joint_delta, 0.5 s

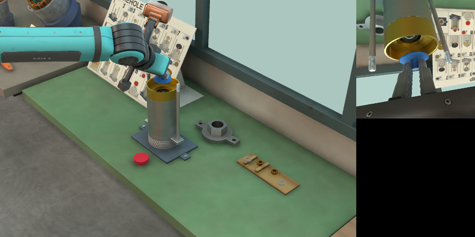R joints 21 6 91 38 54 -60, 825 -176 1039, 65 28 -71, -40 92 0, 13. Camera 85 -1229 1779, 50 66 -57, 80 -60 0

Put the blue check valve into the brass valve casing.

R501502508507495488496
